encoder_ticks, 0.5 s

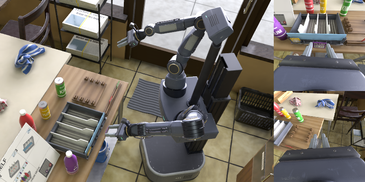R joints 35 -22 14 127 14 15 147, 416 -351 1078, 81 -12 -57, -15 -99 -1, 16. L joints 38 30 37 122 -10 -16 137, 545 178 918, 78 -36 -51, -47 -88 -9, 47. Torso joints 454. Base. Camera 656 1018 2383, -17 -59 -79, -98 18 8
2448,1801,2209,3487,2212,2215,3725,16,2484,2384,2464,3434,1932,1865,3607,47,454,0,0,2048

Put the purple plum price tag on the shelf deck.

2448,1800,2209,3488,2212,2215,3725,16,2470,2490,2449,3253,1910,1951,3560,42,454,0,0,2048
